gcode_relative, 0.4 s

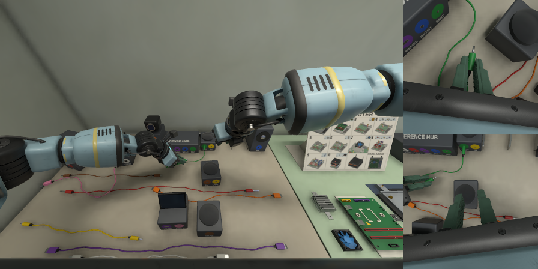R 484 -79 246, 46 14 -88, 30 -96 0, 24. L 522 94 88, 30 -50 -81, -85 -52 1, 11. Base. Head 0 40. Camera 117 0 588, 76 0 -64, 0 -100 0

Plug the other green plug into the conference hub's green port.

T2 G91 G1 X14.6 Y-13.3 Z-2.5 A-0.1 B0.0 C15.9 S0.5
